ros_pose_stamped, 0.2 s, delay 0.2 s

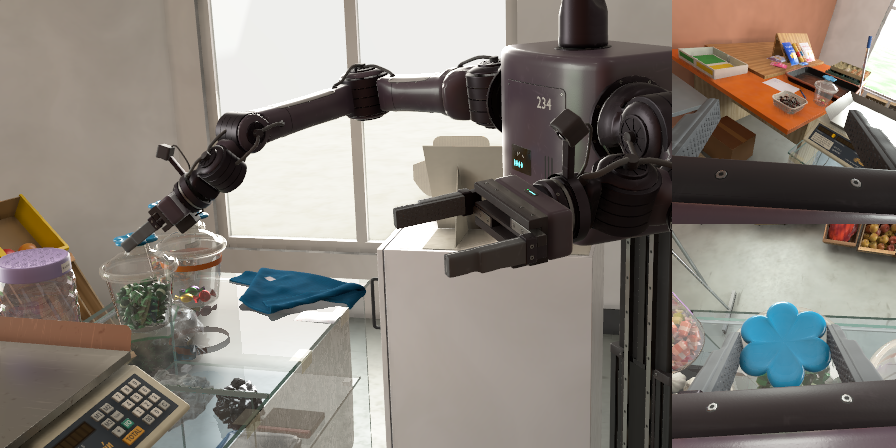R 672 -465 171, 70 -40 -59, -49 -87 0, 73. L 514 447 376, 100 -2 -7, -2 -99 13, 110. Base. Camera 883 1260 638, -31 -91 -26, -94 34 -6
right_pose: {position: {x: 0.6722, y: -0.4648, z: 0.1711}, orientation: {x: 0.862, y: -0.226, z: 0.438, w: 0.114}}
right_gripper: {position: 0.0731}
left_pose: {position: {x: 0.5137, y: 0.4470, z: 0.3764}, orientation: {x: 0.731, y: 0.038, z: 0.679, w: 0.052}}
left_gripper: {position: 0.1100}
base: {forward: 0.0000, left: 0.0000, turn_left: 0.000}

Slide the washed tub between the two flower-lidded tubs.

right_pose: {position: {x: 0.6758, y: -0.4562, z: 0.1731}, orientation: {x: 0.862, y: -0.226, z: 0.440, w: 0.115}}
right_gripper: {position: 0.0652}
left_pose: {position: {x: 0.5139, y: 0.4471, z: 0.3762}, orientation: {x: 0.732, y: 0.039, z: 0.679, w: 0.053}}
base: {forward: 0.0000, left: 0.0001, turn_left: 0.001}
